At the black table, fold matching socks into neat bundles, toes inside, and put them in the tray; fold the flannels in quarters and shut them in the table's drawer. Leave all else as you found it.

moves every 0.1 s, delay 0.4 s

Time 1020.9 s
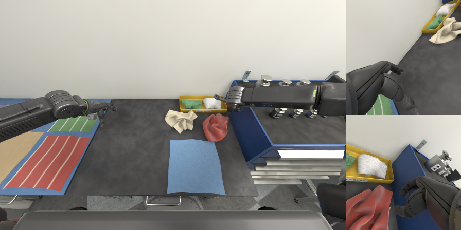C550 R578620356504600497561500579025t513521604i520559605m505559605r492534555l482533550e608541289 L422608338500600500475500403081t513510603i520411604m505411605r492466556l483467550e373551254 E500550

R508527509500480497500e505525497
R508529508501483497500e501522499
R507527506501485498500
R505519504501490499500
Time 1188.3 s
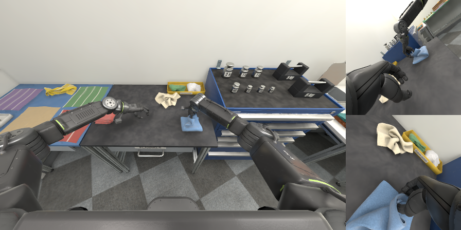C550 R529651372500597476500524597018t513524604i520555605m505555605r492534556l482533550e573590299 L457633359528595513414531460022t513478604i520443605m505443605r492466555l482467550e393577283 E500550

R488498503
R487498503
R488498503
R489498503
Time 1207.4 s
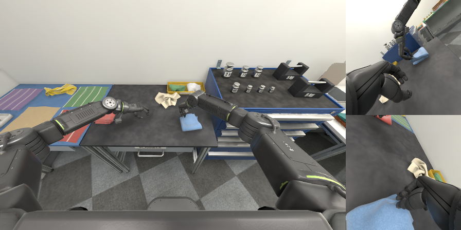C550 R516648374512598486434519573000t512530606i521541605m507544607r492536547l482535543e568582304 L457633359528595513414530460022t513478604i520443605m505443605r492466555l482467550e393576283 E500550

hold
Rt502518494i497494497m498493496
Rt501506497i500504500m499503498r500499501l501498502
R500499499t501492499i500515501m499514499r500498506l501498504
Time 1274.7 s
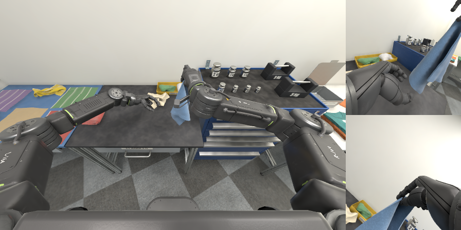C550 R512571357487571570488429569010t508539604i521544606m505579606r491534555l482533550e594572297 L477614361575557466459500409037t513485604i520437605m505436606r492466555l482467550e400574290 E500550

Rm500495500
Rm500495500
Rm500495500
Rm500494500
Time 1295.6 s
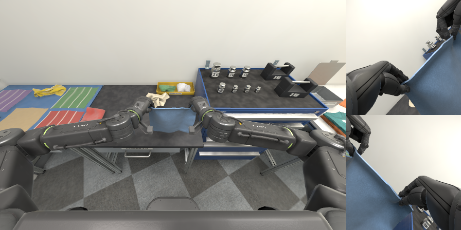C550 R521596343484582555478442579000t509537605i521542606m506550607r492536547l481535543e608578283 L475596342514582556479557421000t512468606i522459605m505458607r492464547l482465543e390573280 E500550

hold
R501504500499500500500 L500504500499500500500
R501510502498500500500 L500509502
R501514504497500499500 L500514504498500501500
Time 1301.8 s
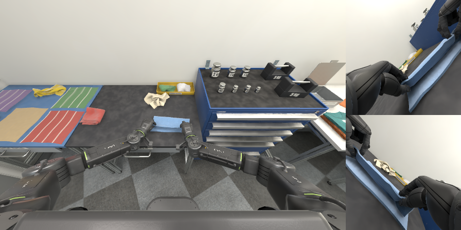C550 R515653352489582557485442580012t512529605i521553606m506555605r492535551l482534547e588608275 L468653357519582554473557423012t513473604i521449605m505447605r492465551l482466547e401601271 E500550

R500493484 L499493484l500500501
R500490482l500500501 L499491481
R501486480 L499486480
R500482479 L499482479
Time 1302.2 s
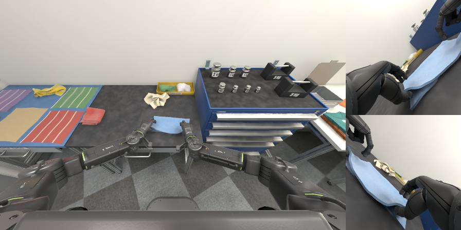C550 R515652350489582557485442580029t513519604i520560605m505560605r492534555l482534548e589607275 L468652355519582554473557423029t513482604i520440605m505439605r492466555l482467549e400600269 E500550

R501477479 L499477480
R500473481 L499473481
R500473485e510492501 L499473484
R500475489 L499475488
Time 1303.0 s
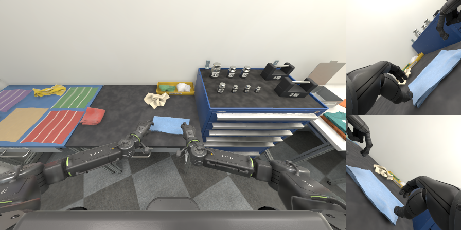C550 R515639339489582557485442580029t513519604i520560605m505560605r492534555l482534549e595605272 L467639343519582554473557423029t513481604i520440606m505440605r492466555l482467550e391594264 E500550

L501499499
hold
R501499498t500494500i500507500m500506500 L502499500499502500500t500506500i500495500m500495500e500496505
R503499497500499500500t500493500 L503499503498504501500t500511500i500489500m500489500e500494509
R505499496 L505499505497507502500t500516500i500484500m500484500
R506500495500498500500m500502500 L507499507496509503500t500518500i500482500m500483500
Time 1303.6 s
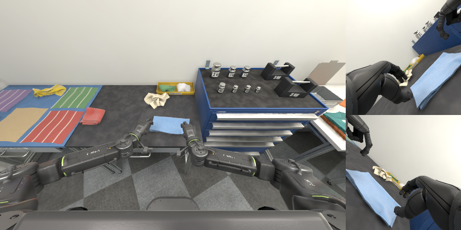C550 R515638338489582557485442580029t513519604i520560605m505560605r492534555l482534549e596604272 L467638343519582554473557423029t513481604i520440606m505440605r492466555l482467550e390593264 E500550

R507500494m500501500 L508500508495511504500t500514500m500487500
R508500493500498500500 L509500509494512504500
R509500493500498500500 L510500509494513504500
R510500493500498500500 L511500510493514504500
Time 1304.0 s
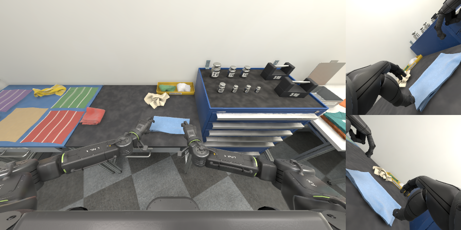C550 R516638337488582556484442580042t513512604i520566605m506566605r492534555l482534549e597603272 L469638345521584550465554423066t513499605i520421606m505422605r492466555l482467550e390591267 E500550

R510500492500498500500 L512501511493515505500
R510499492500498500500 L512501512493516505500
R511499492500497500500 L513502512492516506500
R511499491 L514502512492517506500
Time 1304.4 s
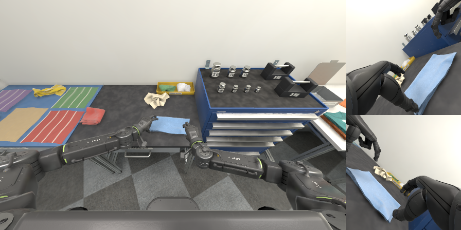C550 R519638335487582556482443580042t513512604i520567605m506567605r492534555l482534549e600602270 L472638347523588542454548425075t513505605i520418606m505417605r492466555l482467550e391586273 E500550

R512500491500497500500 L515502512492517506500
R512500491500497500500 L515502512493517506500
R512500491500497500500 L515502512493517507500
R511500491500497500500 L516503512494518508500
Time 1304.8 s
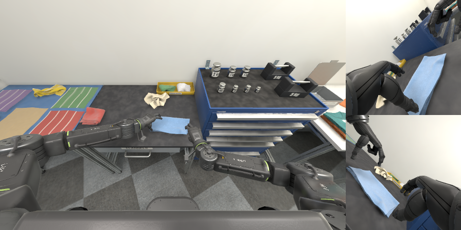C550 R523638333486582556480443579042t513512604i520567605m506567605r492534555l482534549e604600267 L477640352524593528436537433075t513505605i520418606m505417605r492466555l482467550e394577284 E500550

R511500491 L516504513495518509500
R512500491500498500500 L517505513496518509500
R511500491500497500500 L517506512497518509500
R511500491 L517506511497517509500
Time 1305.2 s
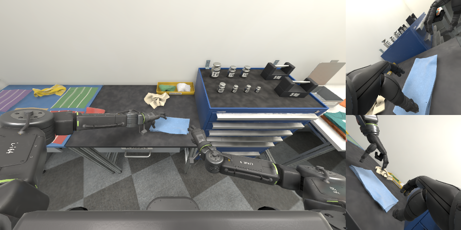C550 R526638330484582555478443579042t513512604i520567605m506567605r492534555l482534549e608597264 L481641355523596517423528443075t513505605i520418606m505417605r492466555l482467550e404564297 E500550

R510500491500497500500e506493495 L517508510497517509500e552492517
R510500491e509489495 L517510509497516508500e547502513
R509499492500497500500 L516511508497515508500e541512509
R509499493 L514512507497514507500
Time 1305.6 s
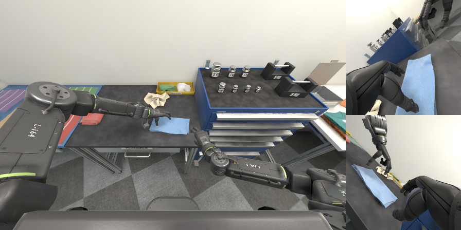C550 R530638327483582555475443578042t513512604i520567605m506567605r492534555l482534549e612594261 L487644359515598509410517461075t513505605i520418606m505417605r492466555l482467550e421554307 E500550

R508500493500498500500 L512514506497513507500
R507500493500498500500 L511515505498512506500e531525501
R507499494 L510519504499510506500e526531498
R506499494500498500500 L509524503499509505500e525539494
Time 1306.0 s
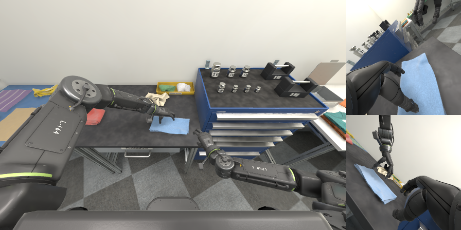C550 R533638325481582554473443577042t513512604i520567605m506567605r492534555l482534549e614591259 L492648362508600503403508477075t513505605i520418606m505417605r492466555l482467550e435556311 E500550

R504499495 L505523502500506504500
R502500497 L503516500
hold
hold
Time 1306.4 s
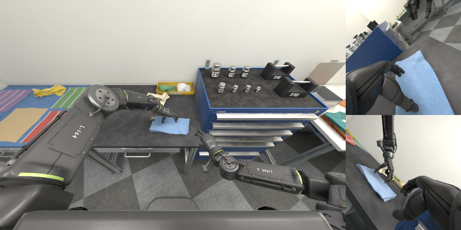C550 R535638323480582554472443577042t513512604i520567605m506567605r492534555l482534549e617588257 L495654364501600500401501489075t513505605i520418606m505417605r492466555l482467550e444564311 E500550

L499500499500500500500t500499500
Li500499499
hold
hold
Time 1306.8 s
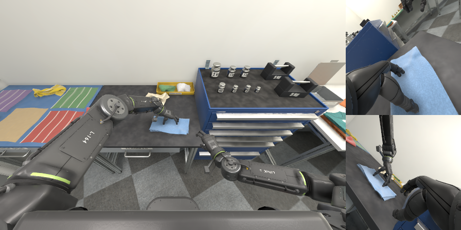C550 R536638323479582554471443577042t513512604i520567605m506567605r492534555l482534549e617588257 L496657364500600500400500490075t513505604i520418606m505417605r492466555l482467550e448570310 E500550

hold
Lt500498500
R499499499
R498499499
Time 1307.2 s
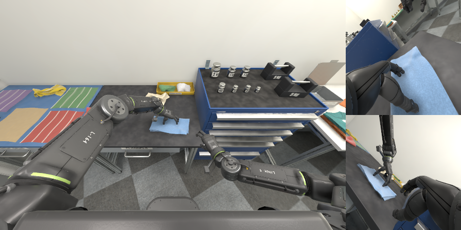C550 R536638323480582554471443577042t513512604i520567605m506567605r492534555l482534549e617588257 L496657364500600500400500491075t513504604i520417605m505417605r492466555l482467550e448570310 E500550

hold
hold
Li500500501m500499500
hold
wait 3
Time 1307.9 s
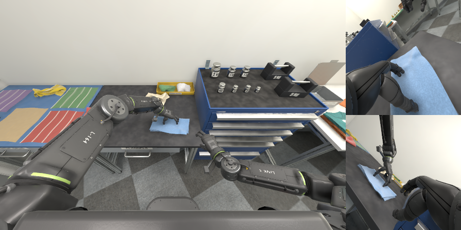C550 R535638323480582554471443577042t513512604i520567605m506567605r492534555l482534549e617588257 L496657364500600500400500491075t513504604i520417605m505417605r492466555l482467550e448570310 E500550

Lt499500501m499499500e496506498
Li500500499e491511497
L499500498e488515496
Li500499499m500501500e488517495
Lt500494501i500502501m500504500r500500499l501500499e489518494
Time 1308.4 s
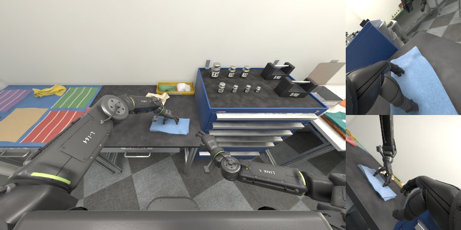C550 R535638323479582554471443577042t513512604i520567605m506567605r492534555l482534549e617588257 L496657364500600500400500491075t513504604i520417606m505417605r492466555l482467550e448570310 E500550

Lt501489501i500505501m500506500r500500497l501500498e490520493
Lt501488501m500506500e492521492
Lt501493501i500504501l501500498e494522491
Lt500498499i500502500r500500498l501500498e496522491
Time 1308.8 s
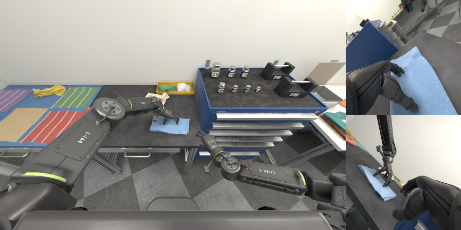C550 R535638323479582554471443577042t513512604i520567605m506567605r492534555l482534549e617588257 L496657364500600500400500491074t512504605i520417605m505417605r492466555l482467550e444574308 E500550

Lt500501499i500501500r500500498e498523490
Lt500502499i500500499m501500500r500500498l500500498e501523490
L498501500501498500500m501501501r500499499l500499499
L498501500501494500500i500501500r500499500
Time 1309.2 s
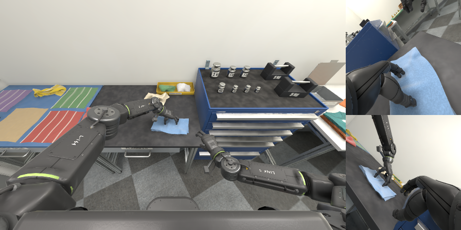C550 R535638323479582554471443577042t513512604i520567605m506567605r492534555l482534549e617588257 L496657364500600500400500491061t513495606i520421606m505422605r492466552l483467548e441581306 E500550

L499500499501491500500r500500501l500500501e490507496
L499500499500489500500m500501500r500500502l500500502
R499500500 L500500499500488500500t501501500
L500500499500486500500t501501500r500500502
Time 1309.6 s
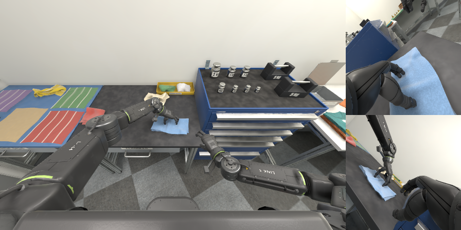C550 R535638323479582554471443577042t513512604i520567605m506567605r492534555l482534549e617588257 L496657364500600500401500490063t512497605i520421605m505422605r492466551l483467546e440586303 E500550

L500500499501485499500l500500501e486503496
L500500499501484499500
L501500499500484499500i500499500
L501500499500483500500r500500501l500500501
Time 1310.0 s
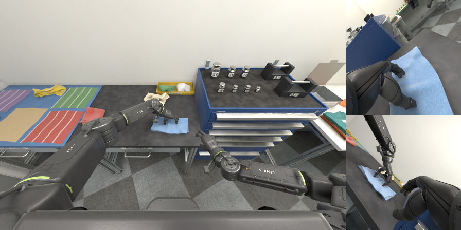C550 R535638323479582554471443577042t513512604i520567605m506567605r492534555l482534549e617588257 L496657364500600500403500476063t512498605i520422606m506423605r492466553l482467548e436587302 E500550

L501500499500482500500t501500500
L501500498501481500500
L503500497500482499500e494514490
L505499497500481499500t501500500e504542474
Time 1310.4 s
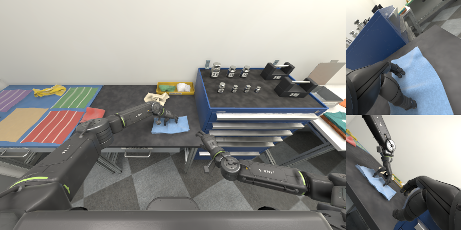C550 R535638323479582554471443577042t513512604i520567605m506567605r492534555l482534549e617588257 L496657364500600500409500459064t512499605i520422606m506423605r492466554l482467548e432587302 E500550

L504499498500480499500e518564459
L500499500501478500500e532567452
R500499499 L495500501501477501500e542558452
L494501500501476501500e549546456
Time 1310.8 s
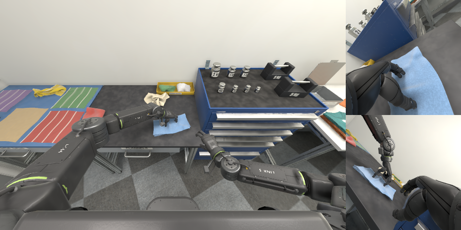C550 R535638323479582554471443577042t513512604i520567605m506567605r492534555l482534549e617588257 L497657364500600500419500442065t512499605i520422606m506423605r492466554l482467549e430590299 E500550

L495502499500477501500e551534462
L495502499500482501500e541522472
L496502499500489501500e526511484
hold
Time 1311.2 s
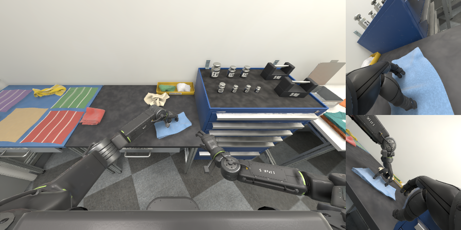C550 R535638323480582554471443577042t513512604i520567605m506567605r492534555l482534549e617588257 L498657364501600500432501426065t512499605i520421606m506423605r492466554l482467549e441610285 E500550

hold
L498500500
hold
hold
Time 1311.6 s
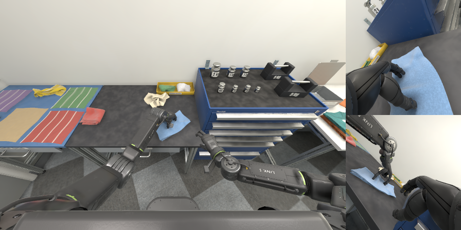C550 R535638323479582554471443577042t513512604i520567605m506567605r492534555l482534549e617588257 L497657364501600499447500415065t512499605i520421606m506422605r492466554l482467549e451615278 E500550

L498493500
L498485500501501500500
L498476500501503500500
L499469500501504500500
L497466498500505500500t500505500i500496500m500494500r500500501l500500501e489494509
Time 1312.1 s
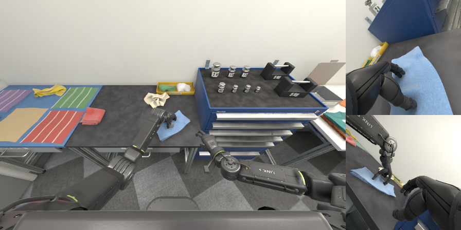C550 R535638323479582554471443577042t513512604i520567605m506567605r492534555l482534549e617588257 L497657364500600500448500415065t512499605i520421606m506422605r492466554l482467549e452615278 E500550

L495464496500506500500e483492511
L492464494500507500500e479492511
L489463493500507500500e478492510
L486465491500506499500e478493508
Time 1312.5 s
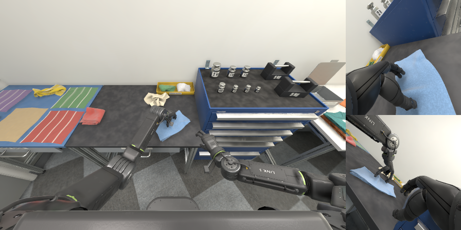C550 R535638323479582554471443577042t513512604i520567605m506567605r492534555l482534549e617588257 L497649364500600500445500417066t513500605i520420606m506422605r492466554l482467549e450615279 E500550

L485468490500506499500e479493506
L485472490499505499500e479493505
L487477490499505500500e481494505
L491484493
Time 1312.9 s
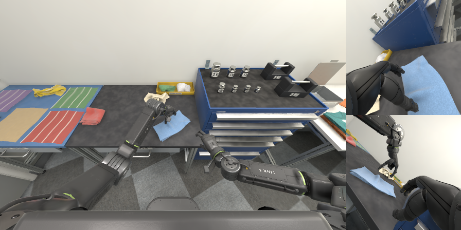C550 R535638323479582554471443577042t513512604i520567605m506567605r492534555l482534549e617588257 L494637362500600501439500421074t513504605i520417606m506417605r492466555l482467550e443613281 E500550

hold
hold
hold
L499499499
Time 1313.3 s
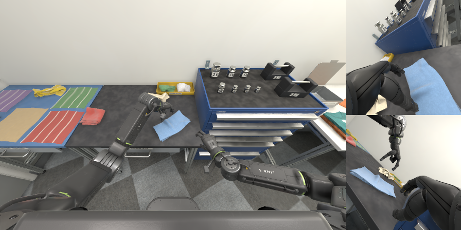C550 R535638323479582554471443577042t513512604i520567605m506567605r492534555l482534549e617588257 L490629359500600500435500424074t513504605i520417606m506417605r492466555l482467550e437611283 E500550

hold
L499499499501501499500
L502498498503504498500
L507495497507509495500e490500497
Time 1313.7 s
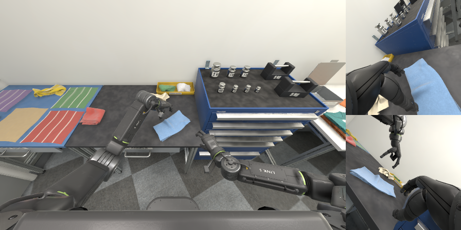C550 R535638323480582554471443577042t513512604i520567605m506567605r492534555l482534549e617588257 L489628359500600500434500425074t513504605i520417606m506417605r492466555l482467550e436611283 E500550

L513491494512515491500e482499496
L519487489517520486500e473498493
L524482481521525481500e466498489
L526476473524527476500e459496486
L525469464526526471500e453494482
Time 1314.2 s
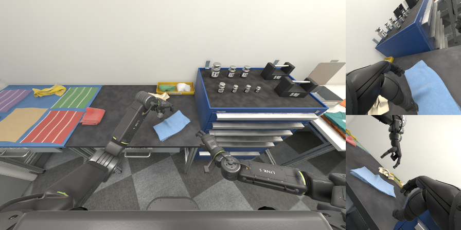C550 R535638323479582554471443577042t513512604i520567605m506567605r492534555l482534549e617588257 L492627358504600506429507430074t513504605i520417606m506417605r492466555l482467550e434611282 E500550

L519464458526521466500e448491479
L509462456523513463500e446487475
L495464459518502463500e445482473
L479471467511490466500e446478471
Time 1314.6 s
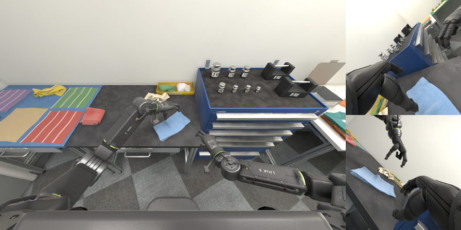C550 R535638323479582554471443577042t513512604i520567605m506567605r492534555l482534549e617588257 L502618350536589528418545463074t513504605i520417606m506417605r492466555l482467550e422610278 E500550

L463484477503479472500e448474470
L450500486496470481500e453472470
L440517492489464491500e459472470
L434533492484462501500e465472471
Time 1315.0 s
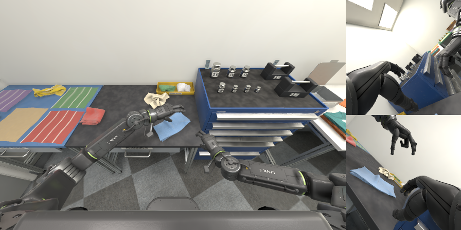C550 R536638323479582554471443577042t513512604i520567605m506567605r492534555l482534549e617588257 L503607340565564541438576479074t513504605i520417606m506417605r492466555l482467550e404604270 E500550

L431545489480463508500
L433548484479467514500
L441545480480473516500
L452537480483479515500
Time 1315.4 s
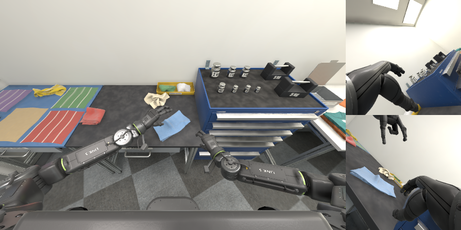C550 R536638323479582554471443577042t513512604i520567605m506567605r492534555l482534549e617588257 L483611336553560560465580451074t513504605i520417606m506417605r492466555l482467550e390595260 E500550

L468526484487486511500
L482514490
hold
hold
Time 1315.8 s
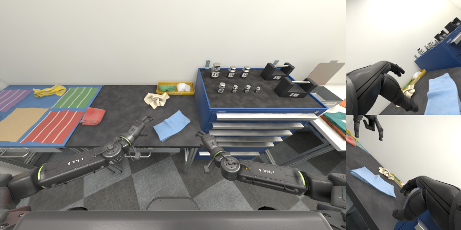C550 R536639323480582554471443577042t513512604i520567605m506567605r492534555l482534549e617588257 L465625331527577558471564429074t513504605i520417606m506417605r492466555l482467550e382587254 E500550

hold
hold
L502501503497500502500t500499500m500501500
L505502507494500503500t500494501i500502500m500503500r500500499l500500499
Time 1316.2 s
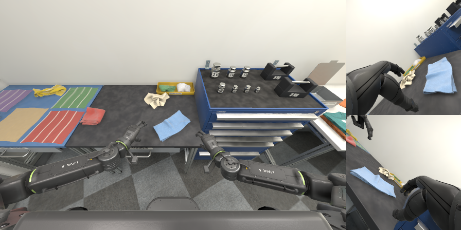C550 R536639323480582554471443577042t513512604i520567605m506567605r492534555l482534549e617588257 L460629329519582554473557423074t513504605i520417606m506417605r492466555l482467550e381586252 E500550

L508504512491501504500t500499500i499500500m500501500r500501500l500501500
L510505515490501504500t500494501i500503501m500504500r500500499l500500499
L512506517488501504500t500502499i500500499m500499500r500500501l500500501
L514507518487501505500
L517508520486502506500i500499499
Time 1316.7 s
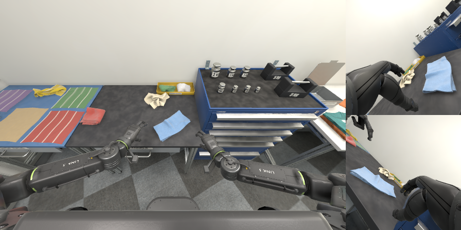C550 R536639323480582554471443577042t513512604i520567605m506567605r492534555l482534549e617588257 L461629330518584551472554421070t513501605i520418606m506419605r492466555l482467550e382586256 E500550

L519510521485502506500
L521511523484502506500t500501500
L523512524484502506500
L526512525486505506500
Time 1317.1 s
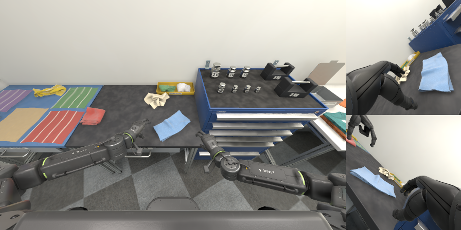C550 R536639323480582554471443577042t513512604i520567605m506567605r492534555l482534549e617588257 L465632336514591539469541414070t513502605i520419605m506418605r492466556l482467550e386588264 E500550

L528514526488508506500e532496541
L532514527490512505500
L534515527492514505500
L535516527493515504500
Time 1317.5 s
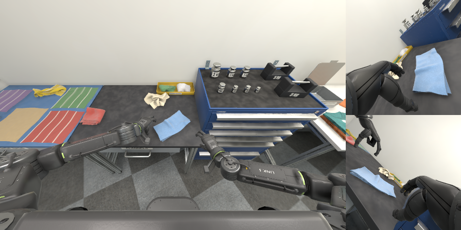C550 R536639323480582554471443577042t513512604i520567605m506567605r492534555l482534549e617588257 L472637344508598520464521409072t513503604i520418605m506418605r492466556l482467550e395588277 E500550

L535517526494515504500
L532519524495515504500
L529519521495514503500
L524521517496513503500
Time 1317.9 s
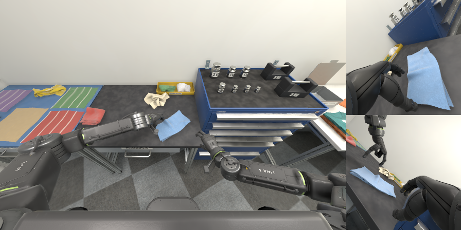C550 R536638323480582554471443577042t513512604i520567605m506567605r492534555l482534549e617588257 L481641352504599509452510413072t513503604i520418605m506418605r492466556l482467550e406587290 E500550

L519522513497511502500
L514524510499509501500
L510524507500507500500
L506518504501505500500
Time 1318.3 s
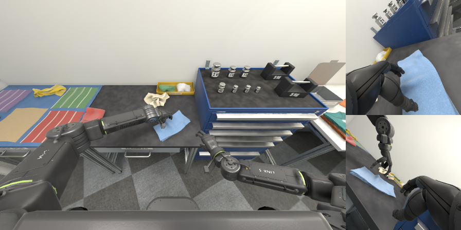C550 R535638323480582554471443577042t513512604i520567605m506567605r492534555l482534549e617588257 L493649360500600501436501423072t513503604i520418605m506418605r492466556l482467550e419586298 E500550

hold
hold
hold
hold
